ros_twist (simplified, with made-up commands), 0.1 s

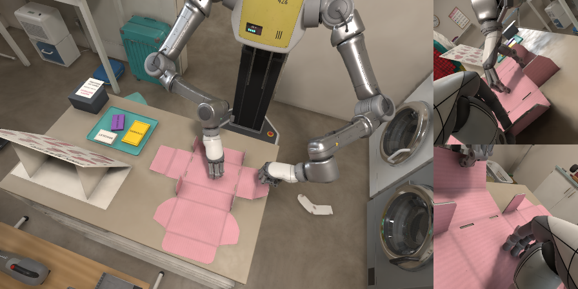R 613 -24 17, 1 0 -100, 88 48 1, 81, tips 11 2 134, 25 99 135, 6 98 134, -11 100 131. L 637 173 55, 15 -25 -96, -2 97 -26, 2, tips 16 -30 122, 21 -48 120, 7 -48 68, -11 -45 61. Base. Camera 1080 91 896, -53 -14 -84, -32 94 5

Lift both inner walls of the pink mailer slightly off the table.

right_twist: {linear: {x: 0.003, y: 0.000, z: 0.058}, angular: {x: 0.00, y: 0.00, z: 0.00}}
right_gripper: {position: 0.079}
right_thumb: {thumb_x: 0.000, thumb_y: 0.000, thumb_z: 0.000}
right_index: {index_x: 0.000, index_y: 0.000, index_z: 0.000}
right_middle: {middle_x: 0.000, middle_y: 0.000, middle_z: 0.000}
right_ring: {ring_x: 0.000, ring_y: 0.000, ring_z: 0.000}
left_twist: {linear: {x: -0.003, y: 0.033, z: 0.005}, angular: {x: 0.00, y: 0.00, z: 0.00}}
left_gripper: {position: 0.001}
left_thumb: {thumb_x: -0.005, thumb_y: 0.020, thumb_z: -0.005}
left_index: {index_x: 0.000, index_y: 0.000, index_z: 0.000}
left_middle: {middle_x: 0.000, middle_y: 0.000, middle_z: 0.000}
left_ring: {ring_x: 0.000, ring_y: 0.000, ring_z: 0.000}
cmd_vel: {linear: {x: 0.000, y: 0.000}, angular: {z: 0.00}}
